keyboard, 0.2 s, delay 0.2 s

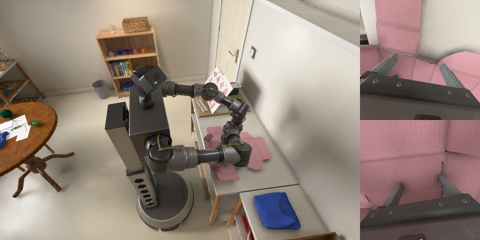R 254 1112 670, 0 100 0, 18 0 -98, 88. L 330 1058 850, -16 99 0, 99 16 1, 109. Base. Camera 1127, -4 72 69, 100 5 0

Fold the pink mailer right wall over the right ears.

-
